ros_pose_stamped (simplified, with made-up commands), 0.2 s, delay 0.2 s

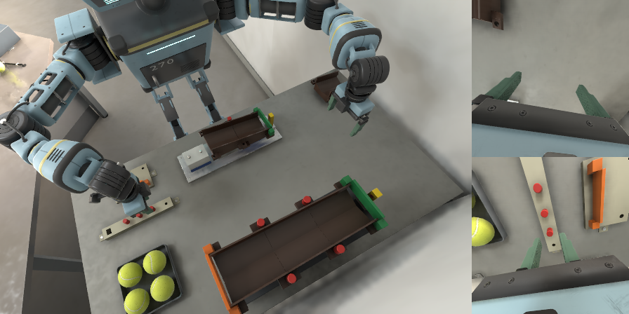R 568 -290 81, 0 1 -100, -100 1 0, 36. L 619 401 122, -1 1 -100, 100 -1 -1, 110. Base. Camera 906 -89 794, -44 15 -89, 45 89 -7
right_pose: {position: {x: 0.5678, y: -0.2904, z: 0.0810}, orientation: {x: -0.705, y: 0.710, z: 0.003, w: 0.005}}
right_gripper: {position: 0.0364}
left_pose: {position: {x: 0.6188, y: 0.4005, z: 0.1223}, orientation: {x: -0.711, y: -0.703, z: 0.000, w: 0.004}}
left_gripper: {position: 0.1097}
base: {forward: 0.0000, left: 0.0000, turn_left: 0.000}

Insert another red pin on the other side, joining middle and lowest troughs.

right_pose: {position: {x: 0.5687, y: -0.2887, z: 0.0713}, orientation: {x: -0.707, y: 0.707, z: 0.003, w: 0.005}}
left_pose: {position: {x: 0.5507, y: 0.4573, z: 0.1355}, orientation: {x: -0.710, y: -0.704, z: 0.001, w: 0.004}}
base: {forward: -0.0001, left: 0.0001, turn_left: 0.000}
